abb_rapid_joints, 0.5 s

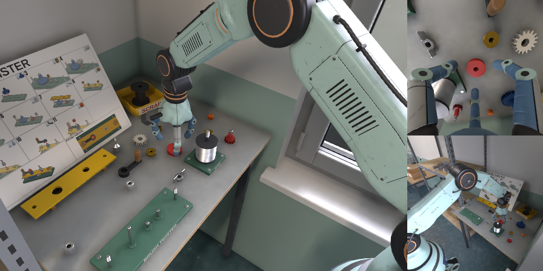R joints -2 46 80 0 46 30, 574 20 47, 0 1 -100, 88 -47 0, 74, tips 0 -45 146, 39 22 147, -40 23 147. Torso joints 276. Base. Camera 24 407 660, 56 -51 -66, -62 -78 7
MoveAbsJ [-1.7,45.9,80.3,0.2,45.6,29.7], vmax, fine, tool0;
g_MoveTo 74.2;
Set_thumb [0.0,-44.6,146.4];
Set_index [39.2,22.4,146.7];
Set_middle [-39.6,22.6,147.0];
Set_torso [275.9];
Set_base [0.0,0.0,0.0];

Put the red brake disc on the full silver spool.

MoveAbsJ [-1.6,48.5,79.6,0.2,43.7,29.6], vmax, fine, tool0;
g_MoveTo 57.0;
Set_thumb [0.0,-35.5,146.5];
Set_index [32.3,17.9,146.7];
Set_middle [-30.8,18.0,147.1];
Set_base [0.1,0.0,0.0];
